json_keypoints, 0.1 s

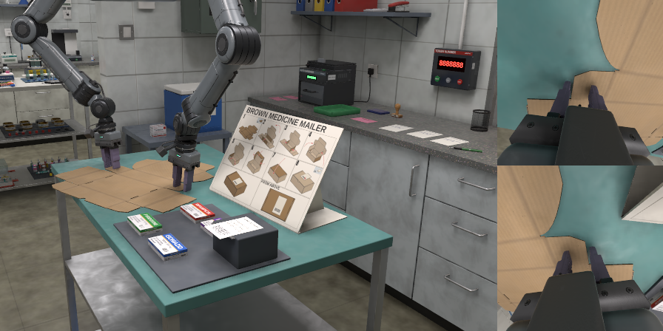R 25 -163 18, 0 13 -99, -1 -99 -13, 36. L 29 187 18, 0 -13 -99, -1 -99 13, 36. Base. Camera -1092 -1242 560, 77 56 -29, 59 -81 1
{"right": {"points": [25.0, -178.7, 136.4, 25.7, -135.0, 21.2, 25.1, -190.5, 13.8]}, "left": {"points": [28.8, 203.2, 136.7, 28.2, 159.5, 21.4, 28.9, 215.4, 14.0]}, "base": [0.0, 0.0, 0.000]}

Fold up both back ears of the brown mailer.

{"right": {"points": [25.2, -178.7, 135.4, 25.9, -135.0, 20.2, 25.2, -190.5, 12.7]}, "left": {"points": [29.3, 203.7, 135.2, 28.9, 160.0, 20.0, 29.5, 215.9, 12.6]}}
